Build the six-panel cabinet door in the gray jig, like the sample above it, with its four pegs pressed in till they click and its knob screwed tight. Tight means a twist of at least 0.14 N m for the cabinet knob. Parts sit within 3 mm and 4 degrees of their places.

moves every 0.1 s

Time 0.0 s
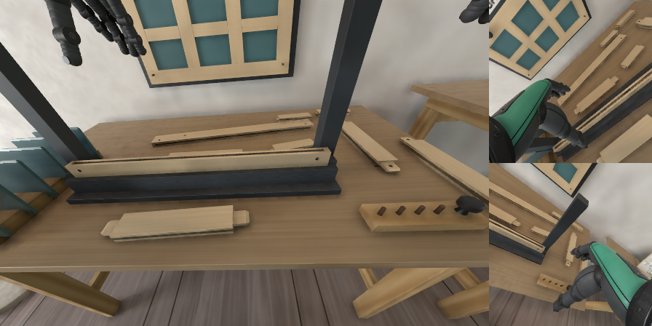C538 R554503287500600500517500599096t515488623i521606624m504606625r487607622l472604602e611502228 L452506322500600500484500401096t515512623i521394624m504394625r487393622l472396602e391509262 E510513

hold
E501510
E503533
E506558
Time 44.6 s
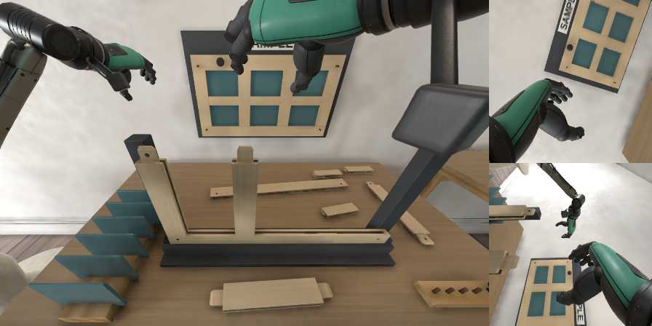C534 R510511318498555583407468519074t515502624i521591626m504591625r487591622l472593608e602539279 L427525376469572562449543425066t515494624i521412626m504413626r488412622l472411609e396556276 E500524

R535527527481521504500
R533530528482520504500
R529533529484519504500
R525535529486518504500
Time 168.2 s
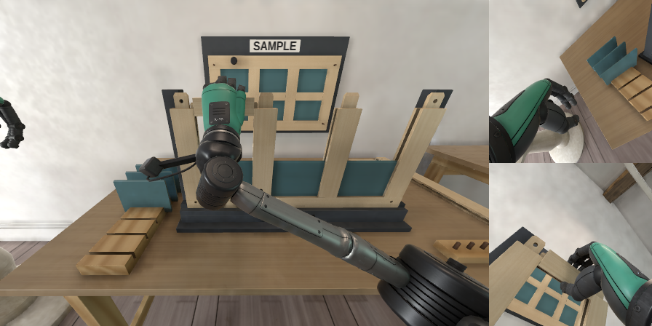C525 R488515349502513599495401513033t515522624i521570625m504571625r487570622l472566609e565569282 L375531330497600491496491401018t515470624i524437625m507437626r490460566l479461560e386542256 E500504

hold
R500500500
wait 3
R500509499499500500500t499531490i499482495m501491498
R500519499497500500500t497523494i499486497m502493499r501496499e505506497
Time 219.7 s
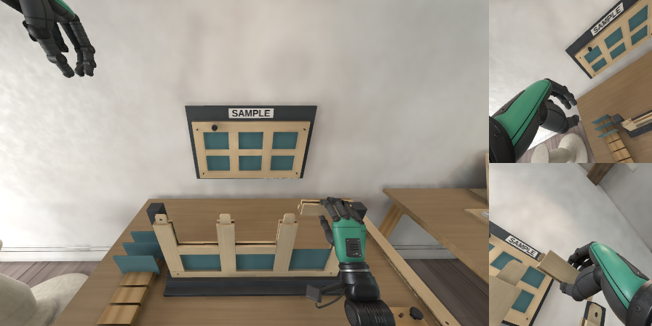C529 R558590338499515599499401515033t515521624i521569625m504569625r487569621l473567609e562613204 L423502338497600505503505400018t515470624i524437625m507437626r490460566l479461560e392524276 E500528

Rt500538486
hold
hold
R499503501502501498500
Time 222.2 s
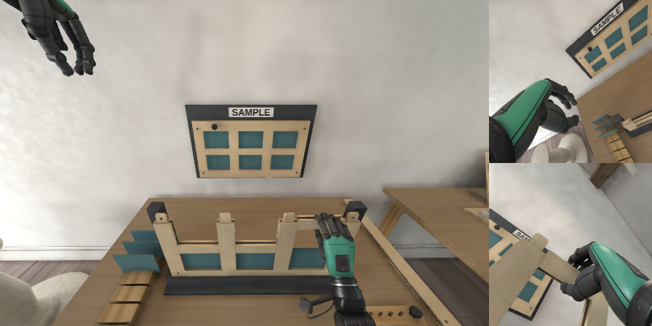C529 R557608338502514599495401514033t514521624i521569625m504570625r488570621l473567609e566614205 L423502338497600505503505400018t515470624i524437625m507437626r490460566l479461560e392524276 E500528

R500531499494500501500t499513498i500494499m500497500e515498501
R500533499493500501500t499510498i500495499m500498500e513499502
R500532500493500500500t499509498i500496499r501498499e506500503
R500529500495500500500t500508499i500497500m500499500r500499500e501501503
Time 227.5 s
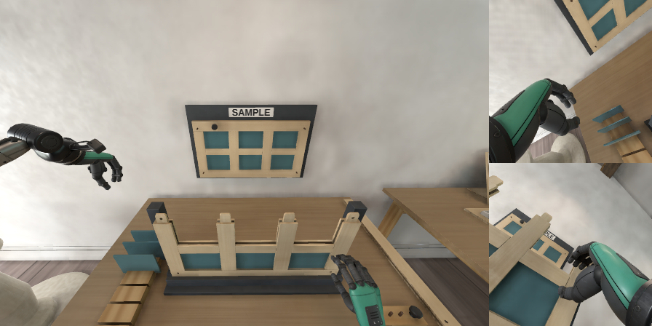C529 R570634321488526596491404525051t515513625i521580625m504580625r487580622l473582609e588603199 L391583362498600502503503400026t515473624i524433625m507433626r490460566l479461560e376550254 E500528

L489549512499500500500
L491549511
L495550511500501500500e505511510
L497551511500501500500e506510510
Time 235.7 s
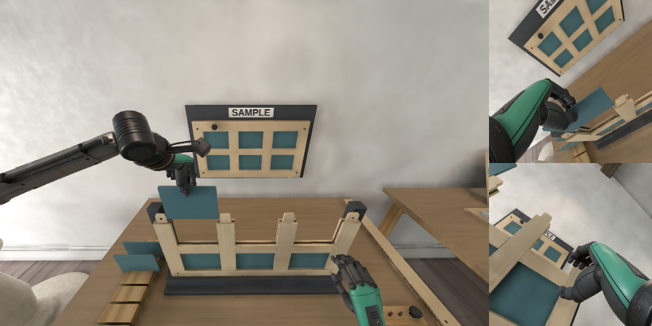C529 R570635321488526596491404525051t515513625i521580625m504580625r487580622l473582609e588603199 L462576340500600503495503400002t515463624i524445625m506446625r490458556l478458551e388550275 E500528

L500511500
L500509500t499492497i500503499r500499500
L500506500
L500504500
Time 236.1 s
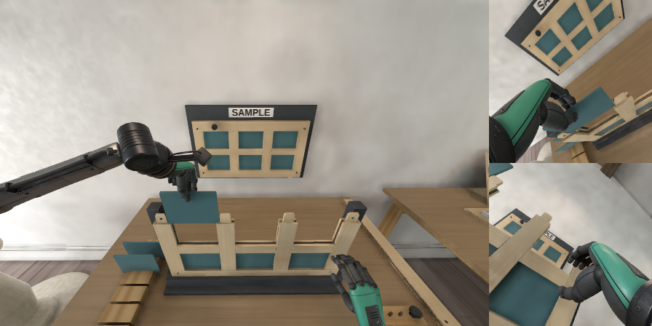C529 R570634321488526596491404525051t515513625i521580625m504580625r487580622l473582609e588603199 L462580340500600503495503400002t515463624i524445625m506446625r490457556l478458551e387552274 E500528

hold
hold
hold
L501509499
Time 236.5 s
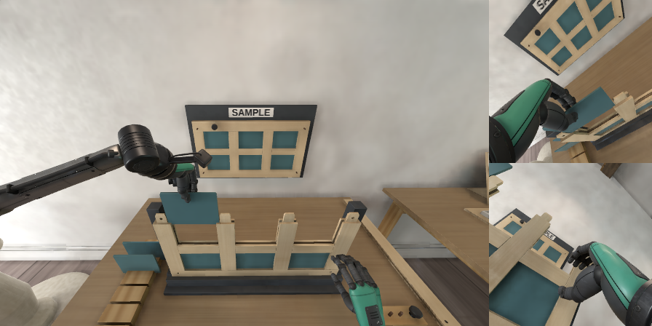C529 R570635321488526596491404525051t515513625i521580625m504580625r487580622l473582609e588603199 L462580340500600503495503400002t515463624i524445625m506447625r490457556l478458551e387552274 E500528

L501519499501500500500
L500529500
L499535501
L500535500500499500500e498508496
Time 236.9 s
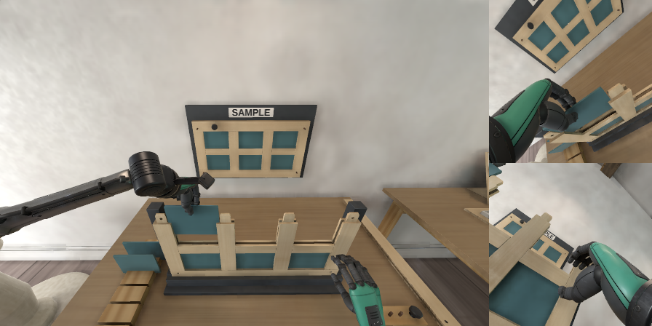C529 R570634321488526596491404525051t515513625i521580625m504580625r487580622l473582609e588603199 L462594340500600503495503400002t515463624i524445625m506447625r490457556l478458551e386556272 E500528

L501531500
L501523500
L500516499
L500512500
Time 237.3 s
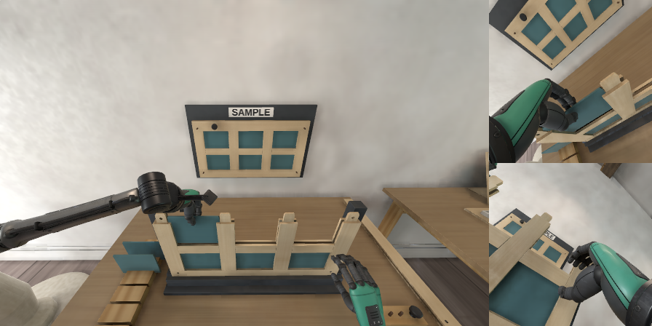C529 R570634321488526596491404525051t515513625i521580625m504580625r487580622l473582609e588603198 L462604340500600503496503400002t514463624i524445625m506447625r490457556l478458551e386559271 E500528

L500510500
L500507500
L500505500
hold
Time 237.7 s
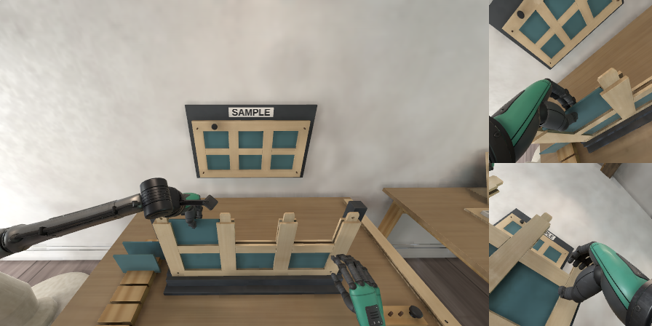C529 R570634321488526596491404525051t515513625i521580625m504580625r487580622l473582609e588603199 L463606340500600504496504400002t514463624i524445625m506447625r490457556l478458551e386560271 E500528

hold
Lt500494498i499502499m500504498
Lt500498500i500501500m500501500
Lt500501500i500499500m500499500
Lt500501500i500498500m500499500
Lt500502500i500498500m500498500
Lt500502500i500497500m500497500
Lt500505500i500494500m500493500r500501501l500501501
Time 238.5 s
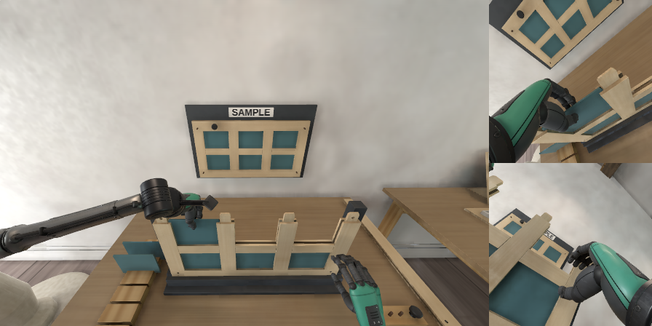C529 R570634321488526596491404525051t515513625i521580625m504580625r487580622l473582609e588603198 L463606340500600503496503400008t514466624i524443625m507444626r490457556l478458551e386560271 E500528

Lt500504500i500494500m500493500r500500503
Lt501502500r500501504l500501504
Lr500503505
L500498500r500502506l501501506
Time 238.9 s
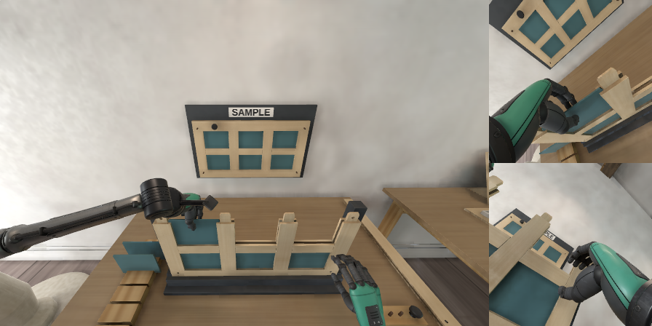C529 R570634321488526596491404525051t515513625i521580625m504580625r487580622l473582609e588603199 L463606340500600503496503400017t515470624i524437625m507437626r490459560l478460554e386560271 E500528

L500492500
L499483500t500502500i500497500m500497500r500499503l501501504
L495475504t500504500i500496500m500495500r500500502l500500502
L490471511
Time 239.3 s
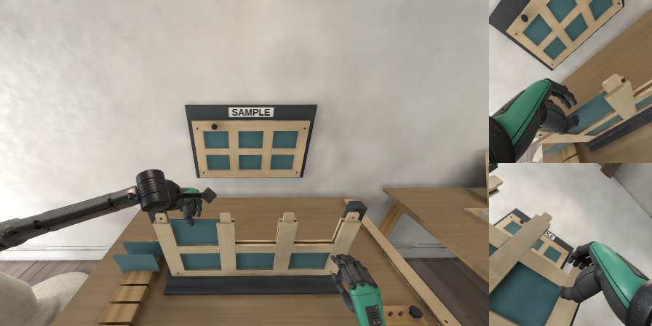C529 R570634321488526596491404525051t515513625i521580625m504580625r487580622l473582609e588603199 L462600341500600504496504400021t515471624i524435625m507435626r490459565l479461559e386558271 E500528

L482470521501500499500
L474471528
L469473531500500499500
L467475530500499499500
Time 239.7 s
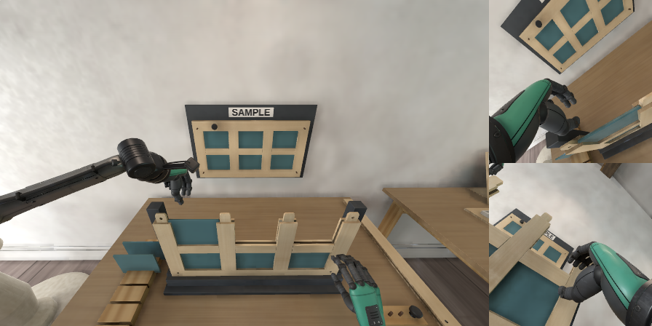C529 R570634321488526596491404525051t515513625i521580625m504580625r487580622l473582609e588603199 L452587352501600504496504400025t515473624i524433625m507432626r490460566l479461559e385554270 E500528

L462482525e495490494
L456489520
L452499512
L450508505500500500500
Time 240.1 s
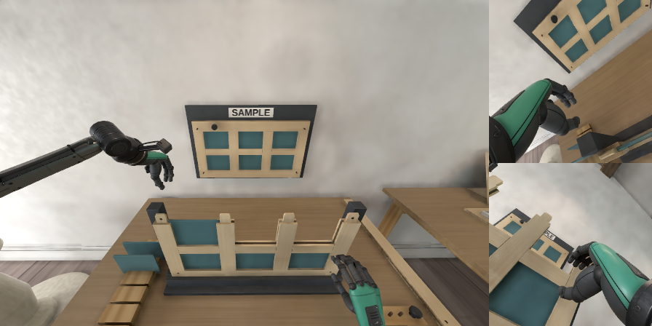C529 R570635321488526596491404525051t515513625i521580625m504580625r487580622l473582609e588603199 L433583361502600504497504400025t515473624i524433625m507432626r490460566l479461559e382551266 E500528

L450514499
L453518496499499500500
L455522494
L457525493499500501500
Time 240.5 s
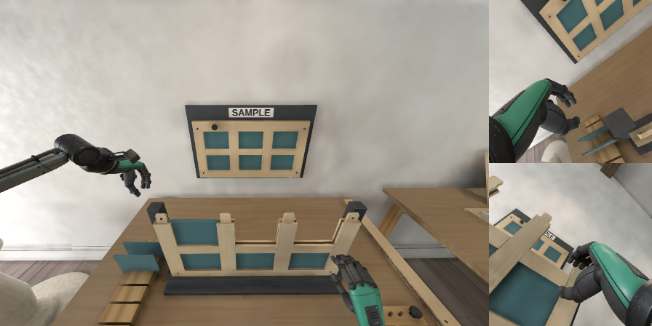C529 R570635321488526596491404525051t515513625i521580625m504580625r487580622l473582609e588603199 L415589360502600503497503400025t515473624i524433625m507432626r490460566l479461559e377551256 E500528

L459530493499500501500
L463534494499500501500
L469539496
L475544499499499501500
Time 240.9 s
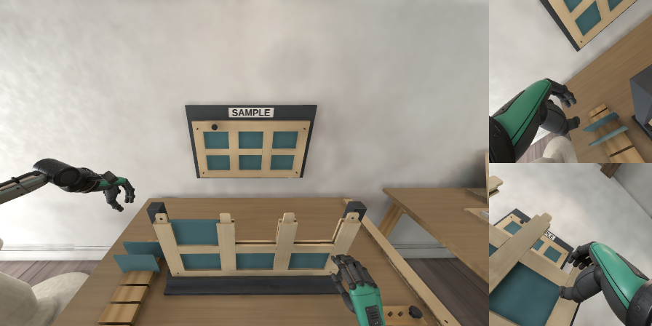C529 R570635321488526596491404525051t515513625i521580625m504580625r487580622l473582609e588603199 L396606358501600501497501400026t515473624i524433625m507432626r490460566l479461559e375552250 E500528

L483547501
L492549504
L499551505e506514513
L503550506e507513513
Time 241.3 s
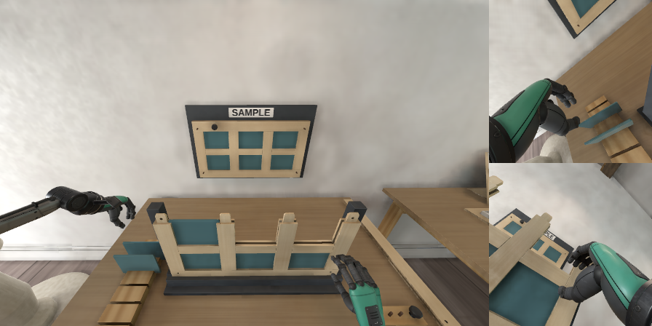C529 R570634321488526596491404525051t515513625i521580625m504580625r487580622l473582609e588603199 L391627359500600500498500400026t515473624i524433625m507432626r490460566l479461559e377557253 E500528

L504545506
L504541505
L503537503
L502533502
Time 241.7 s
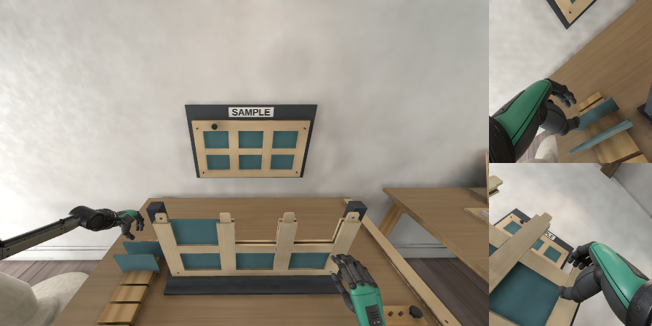C529 R570634321488526596491404525051t515513625i521580625m504580625r487580622l473582609e588603198 L393646360500600500498500400026t515473624i524433625m507432626r490460566l479461559e381564259 E500528

L500524501
L500515500
L500507500
L500502500
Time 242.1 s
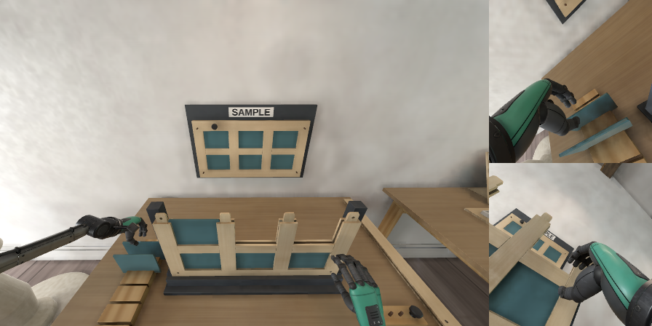C529 R570634321488526596491404525051t515513625i521580625m504580625r487580622l473582609e588603198 L393653361500600500498500400026t515473624i524433625m507432626r490460566l479461559e383567261 E500528

hold
hold
hold
L501507500500501500500
L502516500t500497500i500503500m500504500
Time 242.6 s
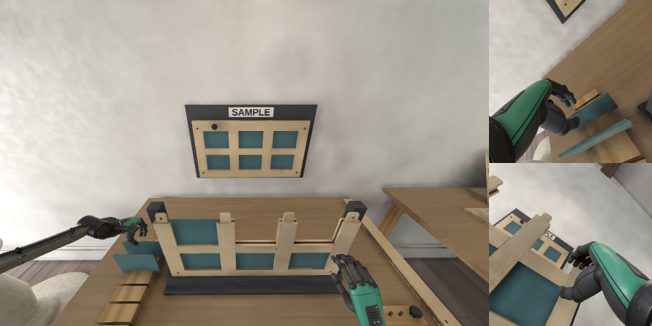C529 R570634321488526596491404525051t515513625i521580625m504580625r487580622l473582609e588603199 L393655361500600500497500400026t515473624i524433625m507432626r490460566l479461559e383568262 E500528

L503520500499501500500t500495500i500505500m500506500
L502517500t500495500i500505500m500506500
L501510500t500496500i499505500m500506500
Lt500496500i499505500m500506500
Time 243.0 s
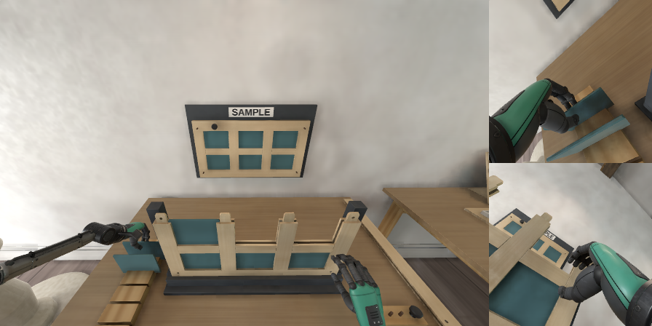C529 R570634321488526596491404525051t515513625i521580625m504580625r487580622l473582609e588603198 L394662361500600499496499400014t515468624i524439625m507439626r490460566l479461559e386571264 E500528

Lt500496500i500505500m500506500
Lt500496500i500505500m500506500
L500500500t500496500i500506500m500506500
Lt500496500i500506500
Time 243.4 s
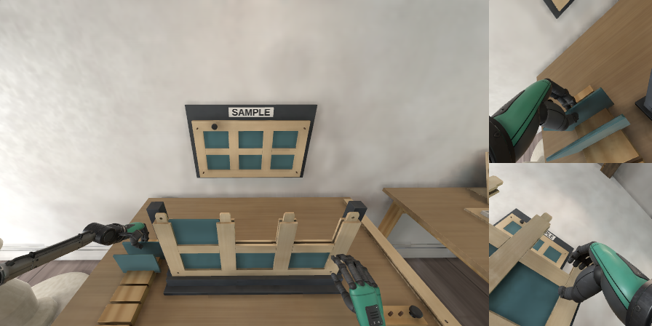C529 R570634321488526596491404525051t515513625i521580625m504580625r487580622l473582609e588603199 L394662361500600499496499400004t515465625i524445626m507446626r490460566l479461559e386571264 E500528

Lt500497499i500501499m499502498
Lt501492497i499502498m499503497r500500498l500500499
Lt501490496i499502498m499504497r500500497l501500497
Lt501491497
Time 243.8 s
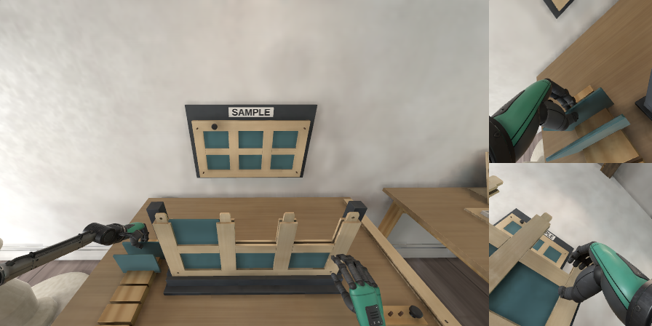C529 R570634321488526596491404525051t515513625i521580625m504580625r487580622l473582609e588603198 L394662361500600499496499400003t515463624i524445625m506446625r490460564l479461558e386571264 E500528

L500498500i499505499m500505498r500500497l501499497
L500492500r500500497
L500484500l500500498
L499475500i499504498r500500497l500500498
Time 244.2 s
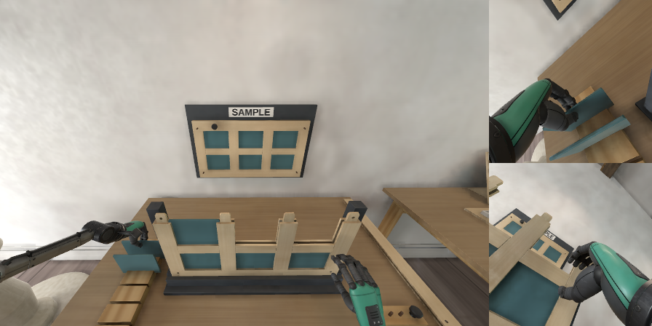C529 R570634321488526596491404525051t515513625i521580625m504580625r487580622l473582609e588603198 L394659361500600499496499400002t515464624i524446626m507446625r491460561l479460555e385570263 E500528

L499469500
L494461500499499501500r500499497l500499498
L489455501
L487450502498499501500
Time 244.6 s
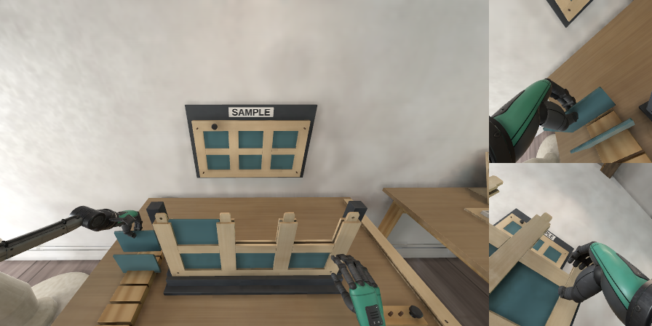C529 R570634321488526596491404525051t515513625i521580625m504580625r487580622l473582609e588603198 L391642361499600499497499400002t515464624i524446625m507447625r491459558l479459553e380563259 E500528

L491449503498499501500r499499498l500499498e494481497
L506451507e497484501
L521456512e501490507
L534464514500501499500r500498499e504495511
